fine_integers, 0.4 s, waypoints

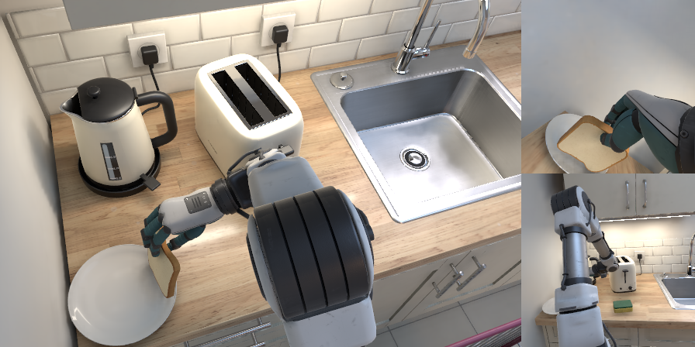R 457 -555 115, 53 2 -85, 85 4 53, 6, tips 16 37 123, 21 57 125, 4 59 125, -12 54 122. Camera 471 -159 877, -25 -53 -81, -94 33 8
45730,-55495,11495,18600,19577,5564,603,1565,3699,12309,2127,5725,12460,445,5881,12496,-1218,5411,12210

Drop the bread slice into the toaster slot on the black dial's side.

46452,-55449,15382,19408,20388,4327,565,1566,3797,12278,2119,5689,12465,444,5845,12489,-1218,5432,12204
